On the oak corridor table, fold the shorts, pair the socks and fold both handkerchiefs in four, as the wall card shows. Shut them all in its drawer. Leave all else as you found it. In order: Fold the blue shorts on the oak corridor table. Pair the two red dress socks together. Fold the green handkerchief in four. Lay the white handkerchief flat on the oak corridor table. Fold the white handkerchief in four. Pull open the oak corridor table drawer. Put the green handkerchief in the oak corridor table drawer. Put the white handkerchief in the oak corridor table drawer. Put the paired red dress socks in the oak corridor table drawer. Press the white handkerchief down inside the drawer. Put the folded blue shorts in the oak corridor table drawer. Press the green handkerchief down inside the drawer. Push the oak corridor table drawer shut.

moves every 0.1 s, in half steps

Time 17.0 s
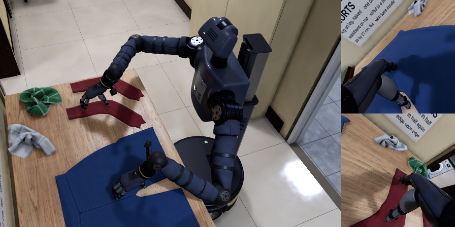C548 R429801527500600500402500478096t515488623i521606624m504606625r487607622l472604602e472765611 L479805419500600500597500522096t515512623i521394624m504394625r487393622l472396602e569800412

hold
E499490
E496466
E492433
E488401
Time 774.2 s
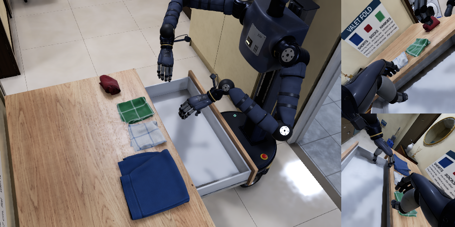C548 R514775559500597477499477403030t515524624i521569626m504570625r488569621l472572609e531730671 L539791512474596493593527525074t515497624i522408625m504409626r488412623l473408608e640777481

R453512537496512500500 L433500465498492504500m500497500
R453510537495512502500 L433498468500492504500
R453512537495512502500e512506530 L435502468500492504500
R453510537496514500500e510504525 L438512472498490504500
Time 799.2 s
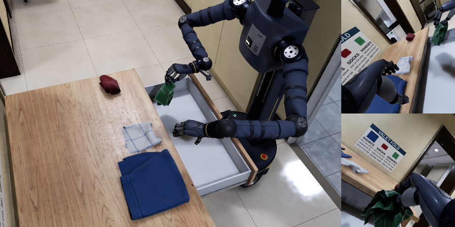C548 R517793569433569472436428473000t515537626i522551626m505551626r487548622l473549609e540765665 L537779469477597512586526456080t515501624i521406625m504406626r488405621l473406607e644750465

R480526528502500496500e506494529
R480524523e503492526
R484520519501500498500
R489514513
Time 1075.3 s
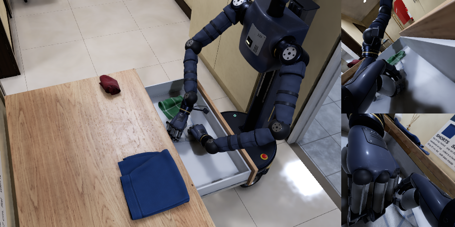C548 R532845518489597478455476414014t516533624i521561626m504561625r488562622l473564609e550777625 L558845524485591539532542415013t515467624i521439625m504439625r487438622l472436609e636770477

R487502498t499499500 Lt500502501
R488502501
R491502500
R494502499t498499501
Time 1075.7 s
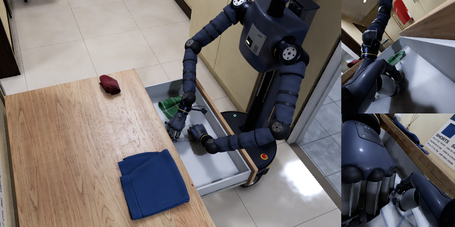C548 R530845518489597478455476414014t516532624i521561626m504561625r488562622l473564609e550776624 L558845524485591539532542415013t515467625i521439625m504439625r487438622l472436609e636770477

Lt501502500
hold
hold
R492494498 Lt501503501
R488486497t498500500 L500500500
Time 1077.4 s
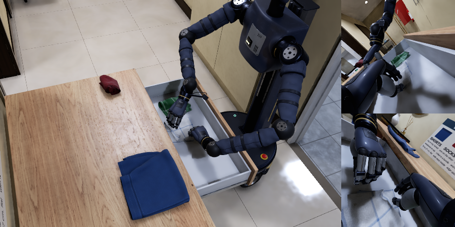C548 R530829528489597478455475414014t515532625i521561626m504561625r488562622l473564609e541769638 L558836513485591540532542415014t515468624i521439625m504439625r487438622l472436609e637764472

L498498490
R501500503 L499498497
hold
hold
R503500495497502501500t500496500i500504500m500504500r500504500l500504500 L499500506
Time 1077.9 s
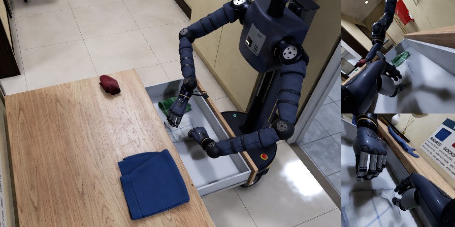C548 R531829529489597478455475414014t515532625i521561626m504561625r488562622l473564609e541769639 L557835512485591540532542415014t515468624i521439625m504439625r487438622l472436609e637764472

R506500487494506504500t500488500i500512500m500512500r500509500l500510500 L497502514
R511502483490508506500t500483500i500517500m500516500r500515500l500513500 L497504521
R512502479488508507500m500513500r500513500l500513500 L496504522
R511504478488508507500r500509500l500509500e527532491 L496506522
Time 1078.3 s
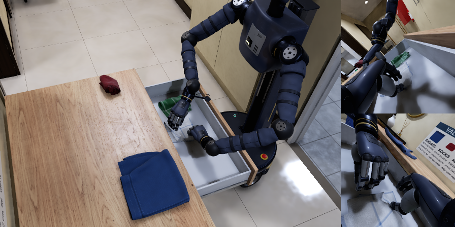C548 R532829525484595473452468418045t515517625i521577626m504576625r488576622l473577609e545775637 L557836515485591540532542415014t515468624i521439625m504439625r487438622l472436609e636765473

R509504482488510507500m500503500e527532491 L496508522
R510506485487510509500e532534493 L497510521
R509508486487508509500 L499512520
R509508486490506506500 L500512518
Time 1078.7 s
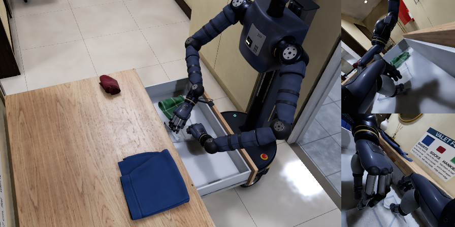C548 R534830521476591465449458425050t515514625i521579626m504579625r488579622l473582609e552781636 L556838520485591540532542415014t515468624i521439625m504439625r487438622l472436609e635766474

R508512488494506504500 L503514517
R503518488496504503500 L503518517
R501526489 L506522516
R501528494 L504520511
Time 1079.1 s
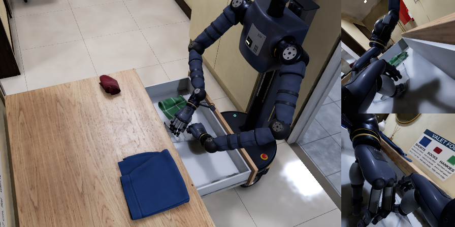C548 R534834519474589463448455427050t515514625i521579626m504579625r488579622l473582609e556785633 L557842523485591540532542415014t515468624i521439625m504439625r487438622l472436609e635769476

R501528498 L502516505
R501526498 L501512503
R500524500 L500510500
R500516500 L500506500
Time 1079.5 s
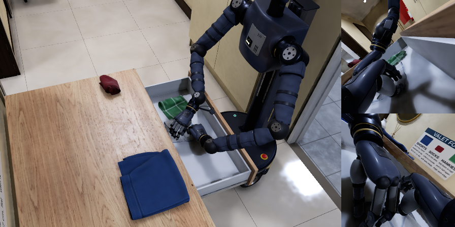C548 R535840518474589463448455427050t515514625i521579626m504579625r488579622l473582609e559787632 L557845524485591540532542415014t515468624i521439625m504439625r487438622l472436609e635771477

R500510500
R500510500 L499502502
R500512500
R500508500 L500502500
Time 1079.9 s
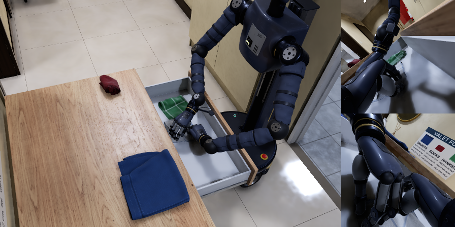C548 R534842518474589463448455427050t515514625i521579626m504579625r488579622l473582609e561788631 L557845524485591540532542415013t515467624i521439625m504439625r487439622l472436609e634771478

Lt500501500r500499500
hold
R496502500 Lt500502501
R491502500t501499500
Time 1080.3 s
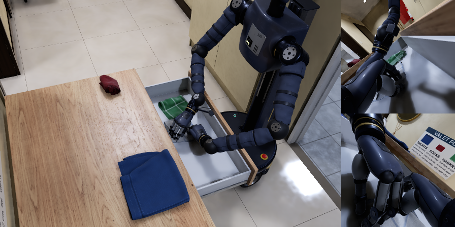C548 R534843518474589463448455427050t515515624i521579626m504579625r488579622l473582609e561788631 L557845524485591540532542415013t515467624i521439625m504439625r487438622l472436609e634771478

R489502499
R487502498 Lt500503500
R487502498
R487502498
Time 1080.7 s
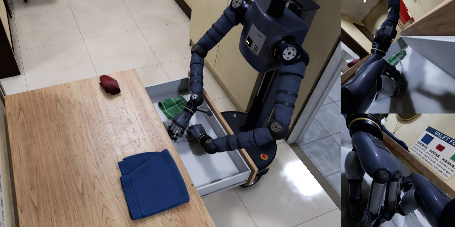C548 R532843518474589463448455427049t516515624i521579626m504579625r488579622l473582609e560788631 L557845524485591540532542415013t515467624i521439625m504439625r487438622l472436609e634771478

R487502498t499498500 Lt500503501
Rt498498500
hold
hold
R495502502t498498500
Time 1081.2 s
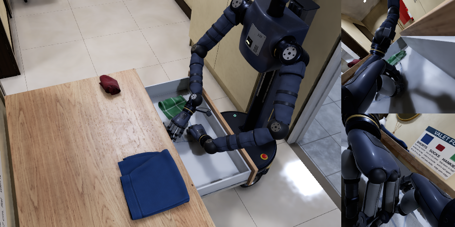C548 R531843518474589463448455427050t516515624i521579626m504579625r488579622l473582609e560787630 L557845524485591540532542415013t515467624i521439625m504439625r487438622l472436609e634771478

R491502500e494496499
R487502500t497498500e493494496 Lt500504501
R487502500e496496498
R487502498e499498497
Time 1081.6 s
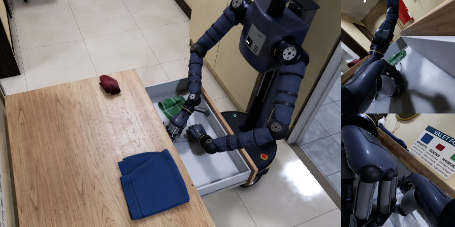C548 R529843517474589463448455427050t515514624i521579626m504579625r488579622l473582609e559786630 L557845524485591540532542415013t515467624i521439625m504439625r487438622l472436609e634771478

R487502498e497498496
R487502500e497498496
R488502501e499498497
R491502500e501498498
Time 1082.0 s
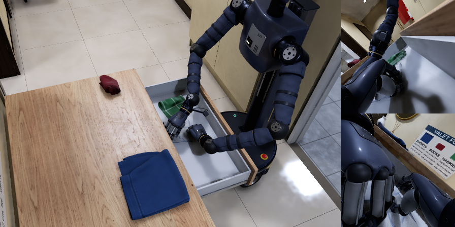C548 R527843517474589463448455427050t514514624i521579626m504579625r488579622l473582609e558786629 L557845524485591540532542415013t515467624i521439625m504439625r487438622l472436609e634771478

R494502499 Lt500504501
R496494500t499499500
R497484501
R499472502t501500500 L501498498
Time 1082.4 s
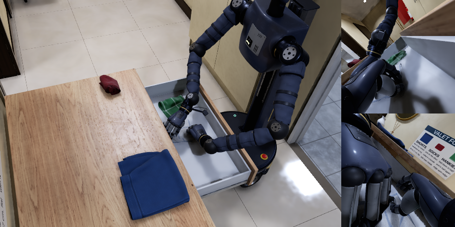C548 R526840517474589463448455427051t514513624i521579626m504579625r488579622l473582609e557785630 L557845524485591540532542415013t515467624i521439625m504439625r487438622l472436609e634771478

R502464505 L501492498
R502462510t501501500 L502484496t500504501
R500466513501498498500e474482521 L503478495t500501500
R501468516504496495500e467472517 L503478490t500498499e504482487
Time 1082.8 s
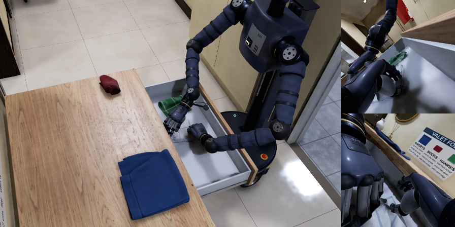C548 R526833520475590464449456427051t515514624i521579626m504579625r488579622l473582609e553782633 L558842523485591539532542415017t515471625i521439625m504439625r487438622l472436609e636769476

R500470518510496494500e463466516 L502480487t500497499
R501472521512496495500e464462514 L502482483
R502474523512494493500 L501482480
R503476526511494492500 L500482478t500499500
